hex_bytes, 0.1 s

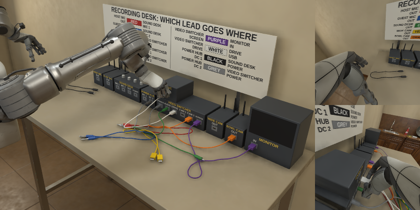R 28 635 1336, 27 92 29, 73 0 -68, 4, tips 17 37 121, 19 65 123, 7 49 68, -12 47 60. L -615 516 1579, 42 91 -2, -6 0 -100, 104, tips 9 10 133, 25 -112 135, 6 -113 135, -11 -113 131. Base. Camera 1609, 0 45 89, 100 0 0

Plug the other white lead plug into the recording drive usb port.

800800800800800800FFF80081F7F38067E47F4800800800800800800800800800800800800000800800800800800800800800800800800800800800800
